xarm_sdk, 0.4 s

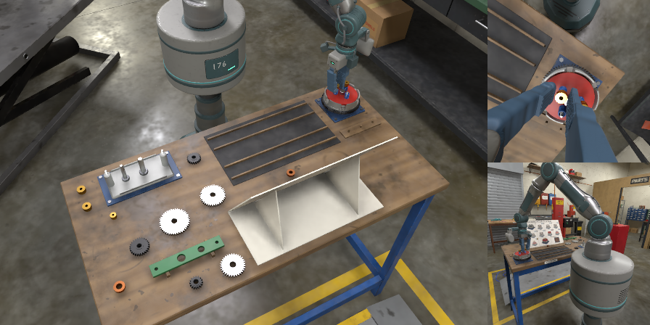R 538 254 87, 1 0 -100, -19 98 0, 24. Base. Camera 1384 -624 1084, -55 32 -77, 52 86 -1
arm.set_servo_cartesian([537.6, 254.4, 87.4, 179.9, 0.4, -169.0])
arm.set_gripper_position(223)
base.move(0.0, 0.0, 0.0)

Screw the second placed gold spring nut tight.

arm.set_servo_cartesian([529.4, 248.1, 87.3, 180.0, 0.4, -115.2])
